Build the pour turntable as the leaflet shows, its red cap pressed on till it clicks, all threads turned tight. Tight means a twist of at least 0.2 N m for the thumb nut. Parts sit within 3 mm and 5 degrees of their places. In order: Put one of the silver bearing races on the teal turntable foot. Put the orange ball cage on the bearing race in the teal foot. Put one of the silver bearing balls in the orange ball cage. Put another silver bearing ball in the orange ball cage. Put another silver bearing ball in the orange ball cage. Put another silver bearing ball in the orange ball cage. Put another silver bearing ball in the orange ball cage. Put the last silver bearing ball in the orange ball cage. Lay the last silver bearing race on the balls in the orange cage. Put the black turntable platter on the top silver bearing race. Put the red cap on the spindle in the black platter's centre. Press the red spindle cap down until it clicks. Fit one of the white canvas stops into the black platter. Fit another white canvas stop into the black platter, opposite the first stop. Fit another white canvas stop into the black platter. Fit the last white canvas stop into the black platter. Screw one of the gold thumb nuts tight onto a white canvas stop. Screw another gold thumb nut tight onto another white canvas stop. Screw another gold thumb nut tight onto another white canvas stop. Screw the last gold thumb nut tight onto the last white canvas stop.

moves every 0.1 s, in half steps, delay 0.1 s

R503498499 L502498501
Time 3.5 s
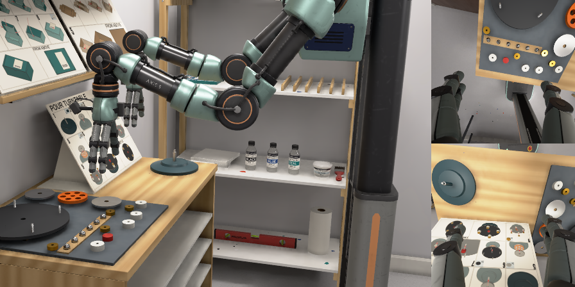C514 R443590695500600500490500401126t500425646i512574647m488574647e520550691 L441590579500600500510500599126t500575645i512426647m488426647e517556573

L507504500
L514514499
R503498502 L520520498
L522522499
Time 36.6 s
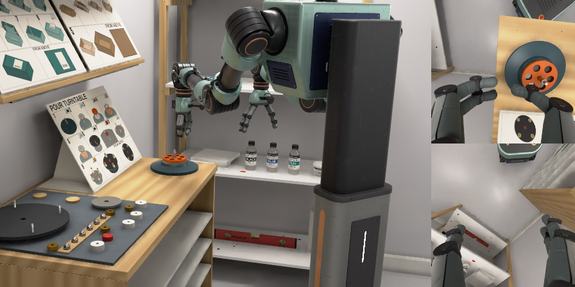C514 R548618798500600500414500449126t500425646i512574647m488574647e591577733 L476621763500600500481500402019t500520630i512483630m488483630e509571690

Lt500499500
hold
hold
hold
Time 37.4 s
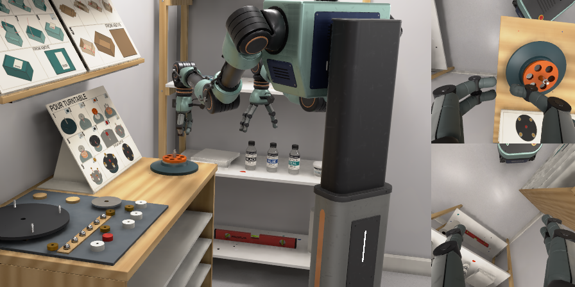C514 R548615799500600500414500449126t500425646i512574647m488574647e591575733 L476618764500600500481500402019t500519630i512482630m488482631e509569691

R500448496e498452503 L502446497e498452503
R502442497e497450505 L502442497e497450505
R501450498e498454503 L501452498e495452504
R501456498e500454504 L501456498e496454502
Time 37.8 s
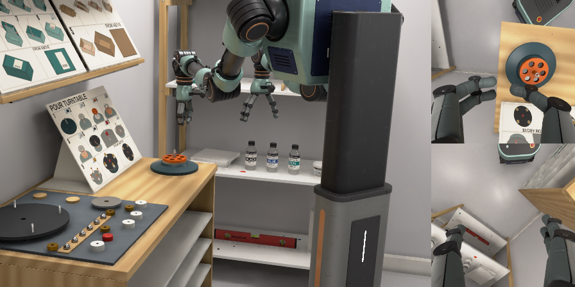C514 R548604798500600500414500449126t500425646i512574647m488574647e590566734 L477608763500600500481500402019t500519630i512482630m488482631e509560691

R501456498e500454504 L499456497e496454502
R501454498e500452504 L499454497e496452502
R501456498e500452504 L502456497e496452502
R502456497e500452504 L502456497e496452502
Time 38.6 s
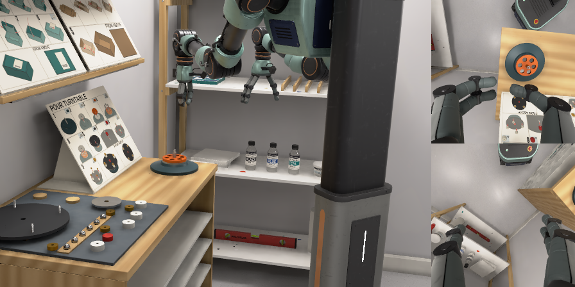C514 R548588798500600500414500449126t500425646i512574647m488574647e591548733 L476592764500600500481500402019t500519630i512482630m488482631e509542691

hold
hold
hold
hold
L498496480500496500500
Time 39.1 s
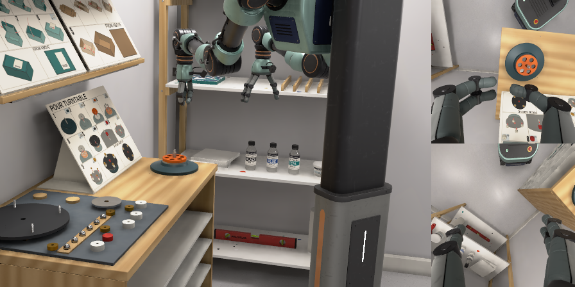C514 R548589798500600500414500449126t500425646i512574647m488574647e591548733 L476592764500600500481500402019t500519630i512482630m488482631e509542690

L491496460500490500500
L482498433500482500500
L475498413500476500500
L471502396500472500500
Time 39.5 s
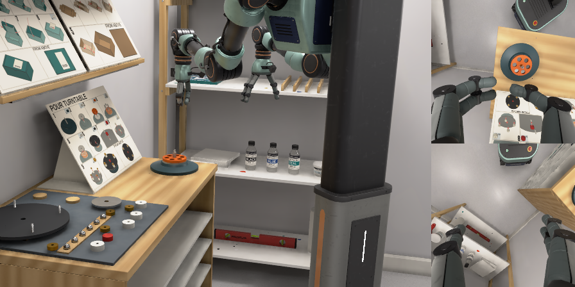C514 R548588798500600500414500449126t500425646i512574647m488574647e591548733 L474591754500600500490500401019t500519630i512482630m488482631e509550682

L469504393500472500500
L469512393500472500500
L469522395498472499500
L470528398498472499500
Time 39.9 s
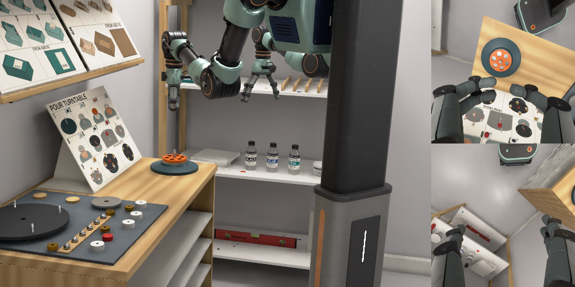C514 R548588798500600500414500449126t500425646i512574647m488574647e591548733 L467593732499600501510501401019t500519630i512482630m488482631e505560664

L470530398498472499500
L471534396500472500500
L472534399500472500500
L472532399500472500500
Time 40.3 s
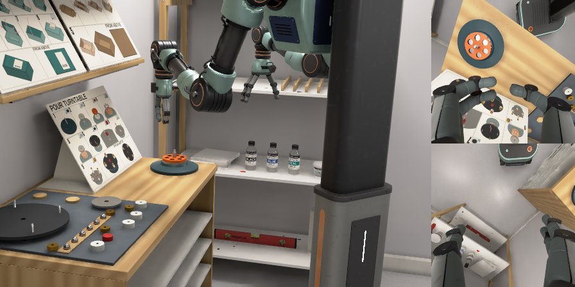C514 R548588798500600500414500449126t500425646i512574647m488574647e591548733 L461600712499600500530501405019t500519630i512482630m488482631e498564642

L471532396498472499500
L472532399500472500500
L472532399500472500500
L472532399500472500500
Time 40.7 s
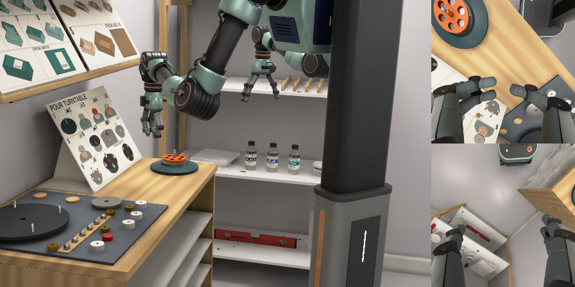C514 R548588798500600500414500449126t500425646i512574647m488574647e591548734 L455608691499600500548501413019t500519630i512482630m488482631e489559617

L471532396501472498500
L472532399501474498500
L472532399500472500500
L474532400500472500500
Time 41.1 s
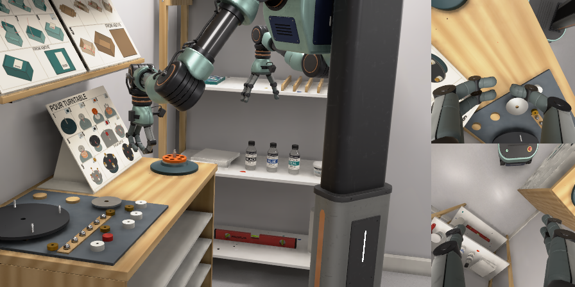C514 R548588798500600500414500449126t500425646i512574647m488574647e591548734 L448615670500600500565500424019t500519630i512482630m488482631e479544595

L474532400500472500500
L472532399500472500500
R503498499 L472530399500474500500
L472530399500474500500
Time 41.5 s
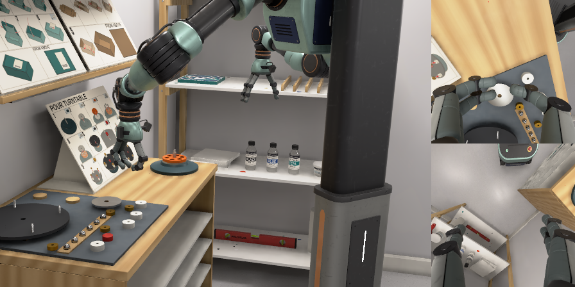C514 R548588798500600500414500449126t500425646i512574647m488574647e591548734 L442622649500600500579500439019t500519630i512482630m488482631e471524584

L473530402500472500500
L472532399500472500500
L474530400502474501500
L475528406502476501500
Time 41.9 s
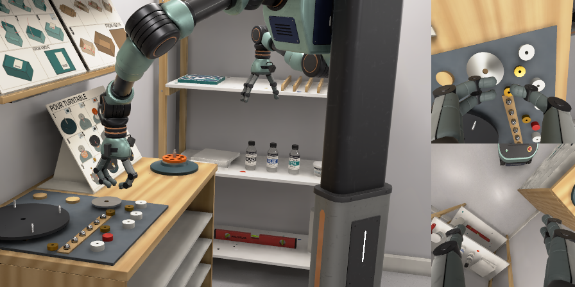C514 R547588798500600500414500449126t500425646i512574647m488574647e591548734 L435629628500600500589500455019t500519630i512482630m488482631e467514581

L479524422500478500500
L487524448500486500500
L495522474499492502500
L502514489
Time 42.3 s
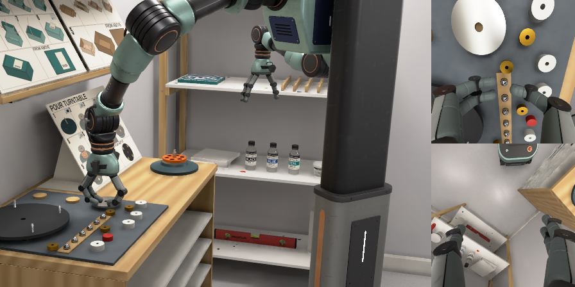C514 R547588798500600500414500449126t500425646i512574647m488574647e591548734 L431635614500600501595500467019t500519630i512482630m488482631e471517580

hold
hold
hold
hold
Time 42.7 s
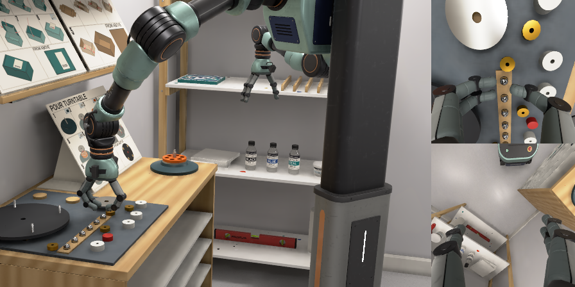C514 R548588798500600500414500449126t500425646i512574647m488574647e591548734 L431636614500600500595500468019t500519630i512482630m488482631e471518579

hold
L504496500
hold
L504496500
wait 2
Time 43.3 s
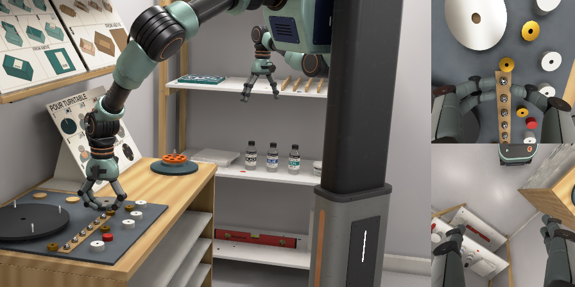C514 R548588798500600500414500449126t500425646i512574647m488574647e591548734 L431636614500600500595500468019t500519630i512482630m488482631e471517579

hold
L505510496
L506524494
L506528494
L504522498
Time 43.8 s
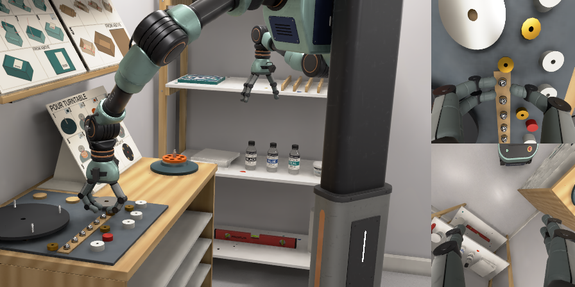C514 R547588798500600500414500449126t500425646i512574647m488574647e591548734 L432640613500600500595500468019t500519630i512482630m488482631e475523579

L503512499
L502504501500500500500
hold
hold
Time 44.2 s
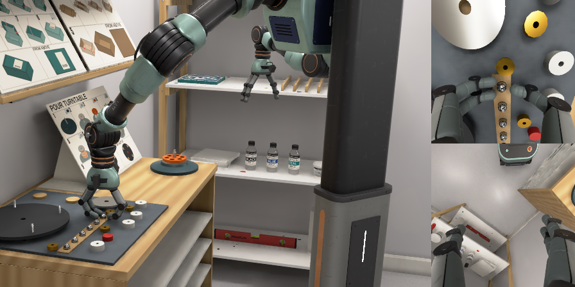C514 R548588798500600500414500449126t500425646i512574647m488574647e591548734 L432642613500600500595500468019t500519630i512482630m488482631e476526580

Lt500496500i500504500m500504500
Lt500495500i500505500m500505500
hold
Lt500496500i500505500m500505500
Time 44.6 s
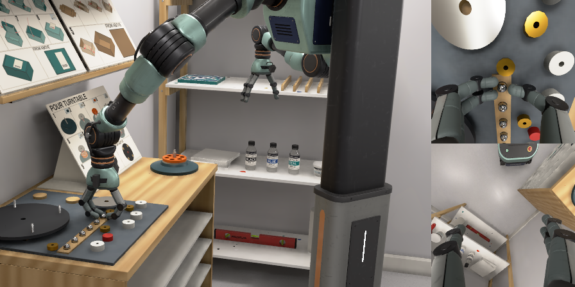C514 R548588798500600500414500449126t500425646i512574647m488574647e591548734 L432642613500600500595500468011t500515629i512486630m488486630e476526580

Li500505500m500505500
Lt500497500i500505500m500505500
Lt500502500i500499500m500505500
Lt500499499i500501499m500500499
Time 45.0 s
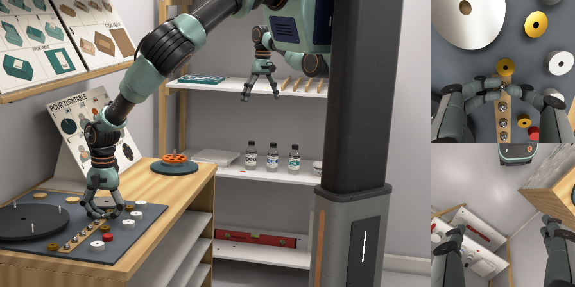C514 R548588798500600500414500449126t500425646i512574647m488574647e591548734 L432642613500600500595500468006t500513630i512489631m488490631e476526580

Lt500497497i500502498m500501498
hold
L503496499t500496498i500503499m500502499
L503486499t500497499
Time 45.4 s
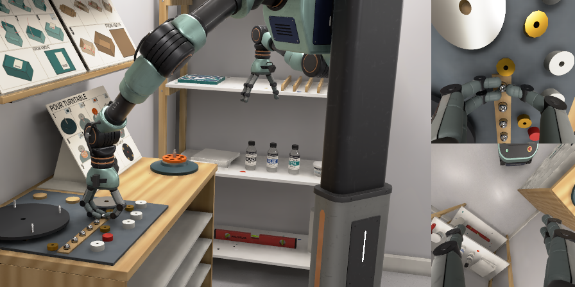C514 R547588798500600500414500449126t500425646i512574647m488574647e591548734 L432642613500600500595500468005t500512628i512489630m488490630e476526580

L503474499i500504499
L504462505500502500500i500504498
L508458514500506500500m500503499
L516464535500512500500t500497499i500504498
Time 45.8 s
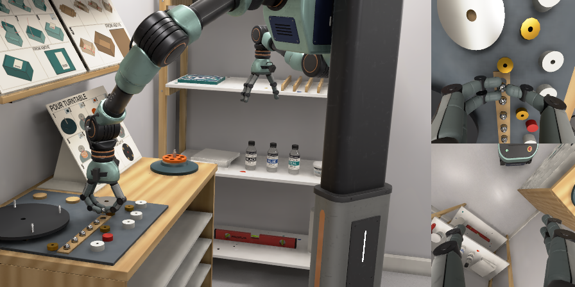C514 R547588798500600500414500449126t500425646i512574647m488574647e591548734 L432636615500600500594500467005t500512629i512489631m488490630e471517579

L525476559500520500500
L533484585500526500500i500505498
L537486597500530500500
L539488603500532500500i500505497
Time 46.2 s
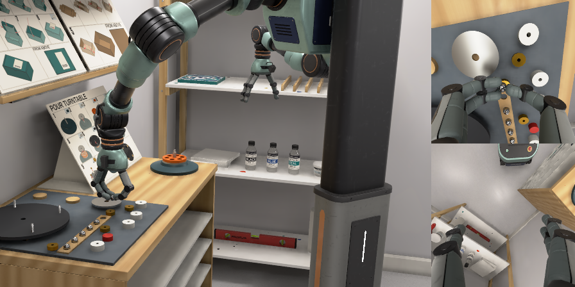C514 R548588798500600500414500449126t500425646i512574647m488574647e591548734 L438632630500600500587500451004t500512629i512490631m488491630e472521581

L539488605500534500500m500503498
L539486603500534500500t500496498
L539486603500534500500m500504498
L539486605500534500500i500505497
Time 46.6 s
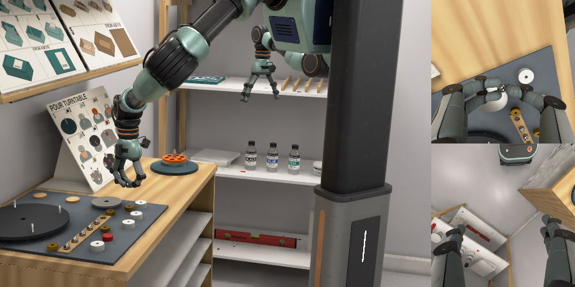C514 R548588798500600500414500449126t500425646i512574647m488574647e591548734 L446630652500600500573500431004t500512629i512490631m488491630e481540588

L538488604500534500500
L538488604502534501500
L539488605500534500500
L541486604500534500500
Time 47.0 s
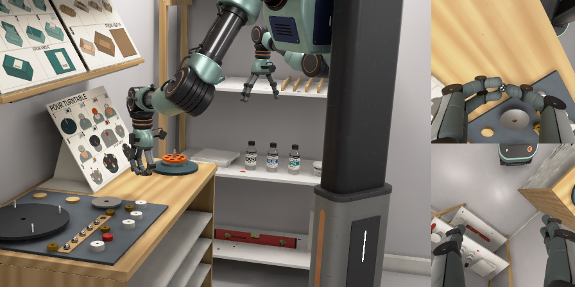C514 R547588798500600500414500449126t500425646i512574647m488574647e591548734 L453628674500600500553500416004t500512629i512490631m488491630e491557605

L539486603500532500500
L539486603501532503500
L538488604501534503500
L539488603500534500500
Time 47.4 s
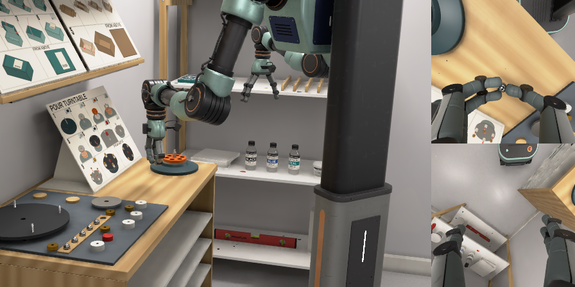C514 R548588798500600500414500449126t500425646i512574647m488574647e591548734 L461626696500600500532500405004t500512629i512490631m488491630e502566627

L539488603500532500500
L539488605500534500500
L537490602500534500500
L537490602500534500500
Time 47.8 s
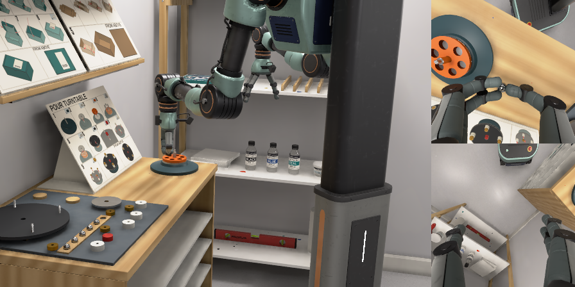C514 R548588798500600500414500449126t500425646i512574647m488574647e591548733 L468624718500600500508500400004t500512629i512490631m488491630e509566649

L539492603502532501500
L536494596502530501500
L532496582502528501500t500496499i500506496
L522498557502520501500
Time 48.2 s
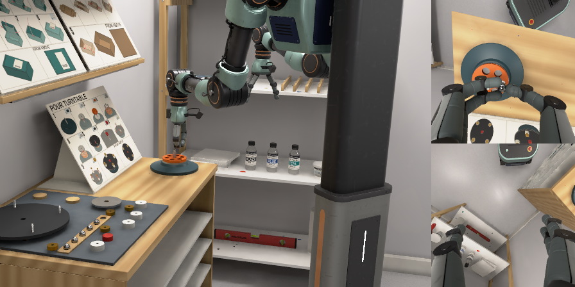C514 R548588798500600500414500449126t500425646i512574647m488574647e591548733 L475623738500600500486500401004t500512629i512490631m488491630e513560667

L514500532500510500500
L505500510500504500500
L503498502
hold
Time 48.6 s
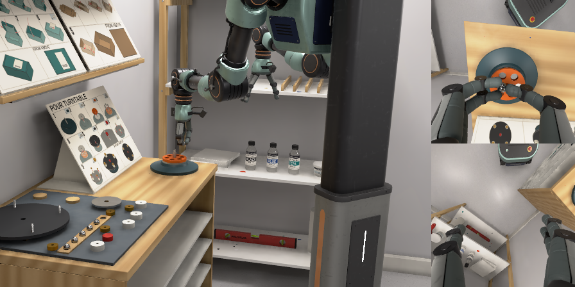C514 R548588798500600500414500449126t500425646i512574647m488574647e591548733 L477623742500600500481500402004t500512629i512490631m488491630e513558671

hold
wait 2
L499500497
L498500496
hold
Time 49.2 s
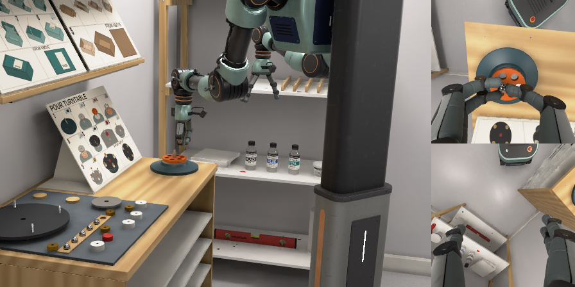C514 R548588798500600500414500449126t500425646i512574647m488574647e591548733 L477624742500600500481500402004t500512629i512490631m488491630e513558671

hold
hold
L501512498
L501528498
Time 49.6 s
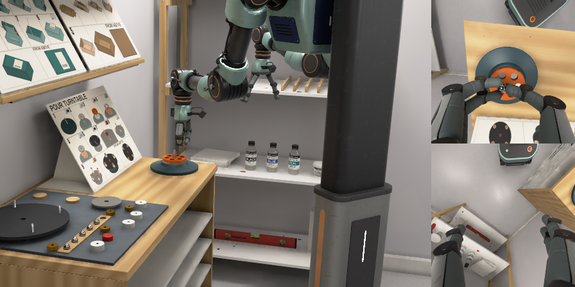C514 R548588798500600500414500449126t500425646i512574647m488574647e591548733 L477625742500600500481500402004t500512629i512490631m488491630e513558671

L501540498
L500540500
L499534497
L499522497
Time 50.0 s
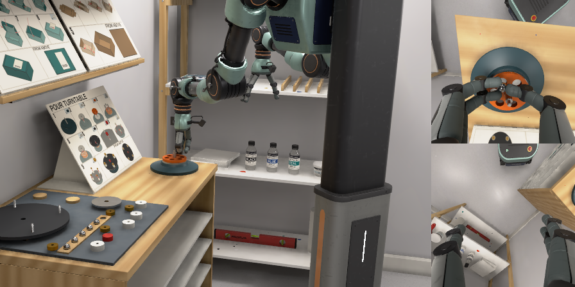C514 R548588798500600500414500449126t500425646i512574647m488574647e591548733 L477633742500600500481500402004t500512629i512490631m488491630e511557673

L502510497
hold
hold
hold
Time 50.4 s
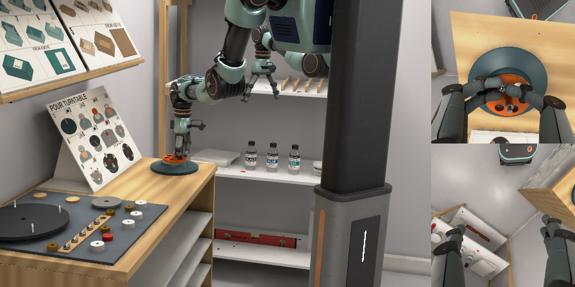C514 R548588798500600500414500449126t500425646i512574647m488574647e591548733 L477635742500600500481500402004t500512629i512490631m488491630e511557673

L501496498t500498500i500503498m500502499
Lt500500499i500501500m500501500
L501494498t500502500i500498500m500498500
L501490498t500503500i500497500m500497500
L501476498t500504500i500496500m500495500
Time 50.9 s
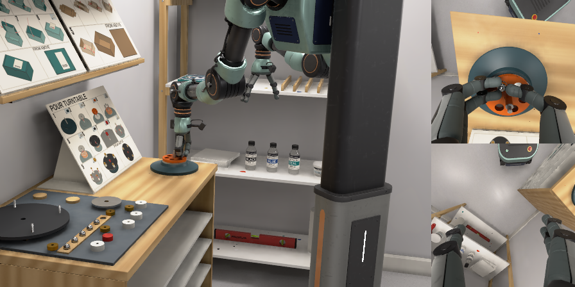C514 R548588798500600500414500449126t500425646i512574647m488574647e591548733 L477634742500600500481500402007t500513629i512489631m488490631e511557672

L502458497t500504500i500494500m500494500
L500446493m500495500
L498448485500502500500
L489468463500504500500
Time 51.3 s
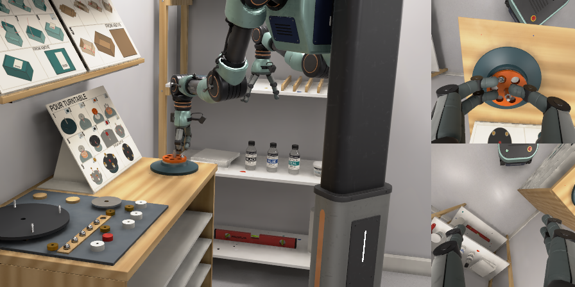C514 R548588798500600500414500449126t500425646i512574647m488574647e591548733 L476626742500600500481500402016t500517629i512483631m488484631e513559670

L480486439500508500500i500500499
L470498414500510500500
L466502401500510500500
L464506392500512500500
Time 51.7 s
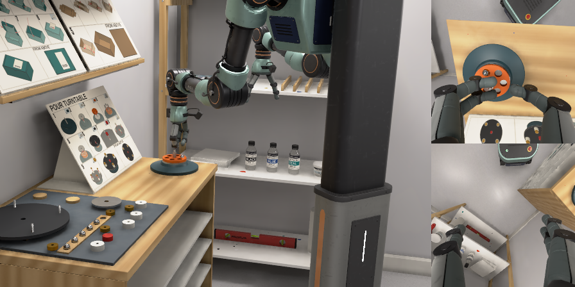C514 R548588798500600500414500449126t500425646i512574647m488574647e591548733 L472623728500600501475501403017t500518629i512483630m488483631e511564656

L465506395498512499500
L463506394498512499500
L465506395500512500500
L465508395500512500500
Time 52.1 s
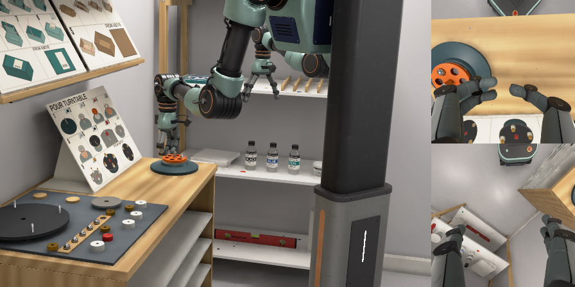C514 R548588798500600500414500449126t500425646i512574647m488574647e591548734 L464625707500600500467500406017t500518629i512483630m488483631e505566635

L464510392500512500500
L465508395500512500500
L465508395500512500500
L465508395500512500500
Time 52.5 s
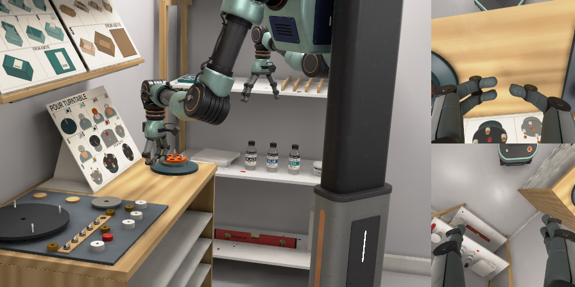C514 R548588798500600500414500449126t500425646i512574647m488574647e591548734 L456627685500600501459500409017t500518629i512483630m488483631e495561613

L465508395500512500500
L465508395500512500500
L465508395500512500500
L466508393500510500500
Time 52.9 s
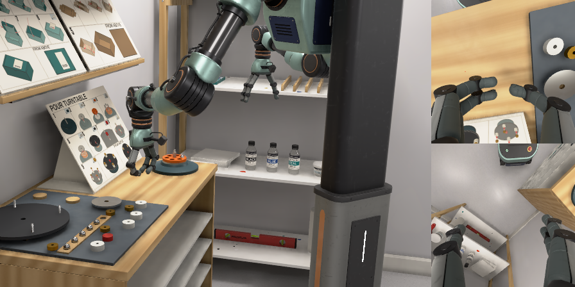C514 R548588798500600500414500449126t500425646i512574647m488574647e591548734 L449629663500600501451500413017t500518629i512483630m488483631e484546593

L466506393500512500500
L465506395500512500500
L467506396500512500500
L467508396500512500500
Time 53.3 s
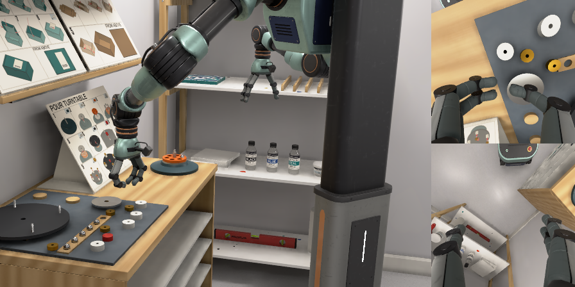C514 R547588798500600500414500449126t500425646i512574647m488574647e591548734 L441631641500600501444500417017t500518629i512483630m488483631e474527582

L467506396500512500500
L466506393500512500500
L467506399499512502500
L469506404499510502500
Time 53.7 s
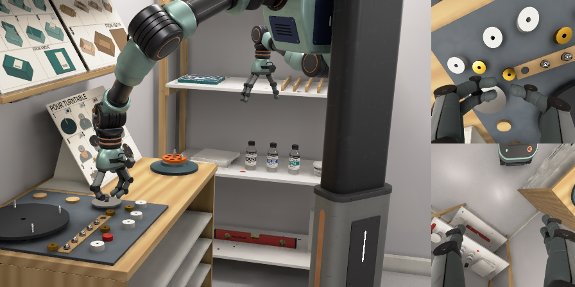C514 R547588798500600500414500449126t500425646i512574647m488574647e591548734 L433633619500600501437501423017t500518629i512483630m488483631e468513580

L475506417500508500500
L481510442500506500500
L493516468
hold
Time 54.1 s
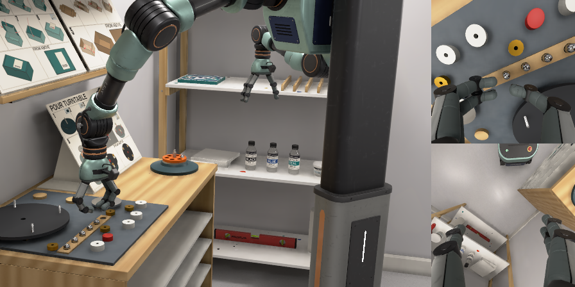C514 R547588798500600500414500449126t500425646i512574647m488574647e591548734 L428635605500600501433501426017t500518629i512483630m488483631e470514579

L504502498
hold
hold
L503498499
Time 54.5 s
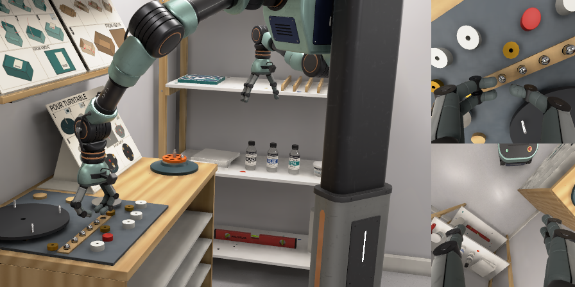C514 R548588798500600500414500449126t500425646i512574647m488574647e591548734 L428636604500600500433500426017t500518629i512483630m488483631e470515579

hold
L504504498
L506516494
L508526495
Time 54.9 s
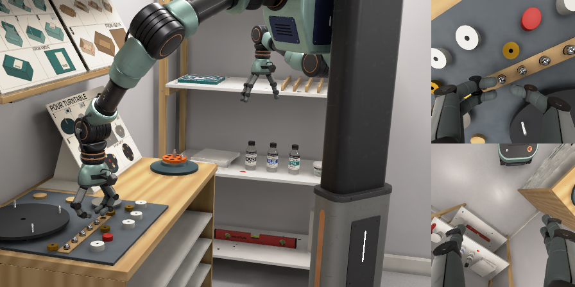C514 R548588798500600500414500449126t500425646i512574647m488574647e591548734 L428638604500600500433500426017t500518629i512483630m488483631e472518579

L507526497
L503518499
hold
hold
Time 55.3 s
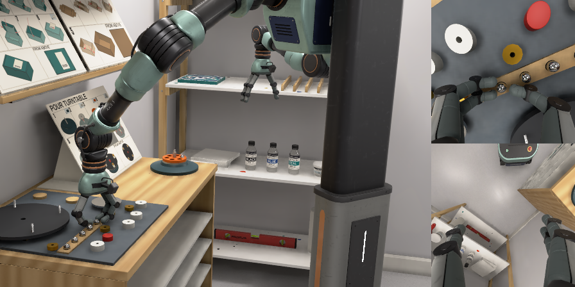C514 R548588798500600500414500449126t500425646i512574647m488574647e591548734 L428642603500600501433500426017t500518629i512483630m488484630e475524579

hold
Lt500496501i500504501m500504501
hold
Lt500496500i500505500m500505500
Lt500496500i500505500m500505500
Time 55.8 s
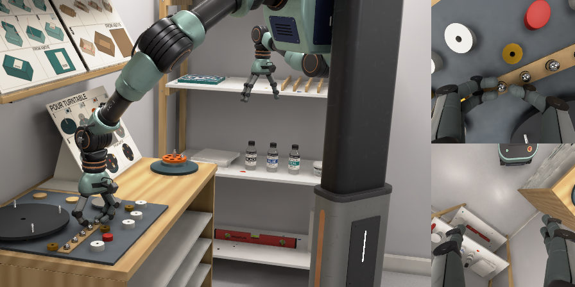C514 R548588798500600500414500449126t500425646i512574647m488574647e591548734 L428642604500600501433500426011t500515630i512486631m488487631e475524579

Li500505500m500505500
Lt500502500i500500501m500505500
Lt500501500i500501500m500501500
Lt500499499i500502499m500500499
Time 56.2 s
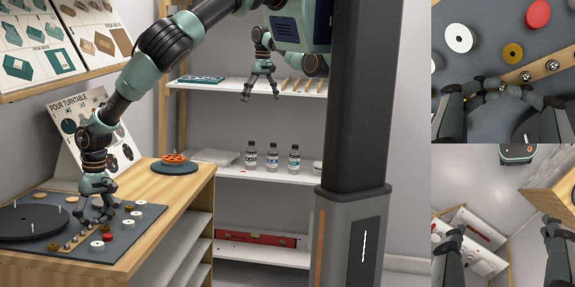C514 R548588798500600500414500449126t500425646i512574647m488574647e591548734 L428642604500600500433500426006t500514630i512489631m488491631e475524579

Lt500495498i500503499m500501499
Lt500494497i500504498m500502498
L504498498
L504488498i500505498m500504498
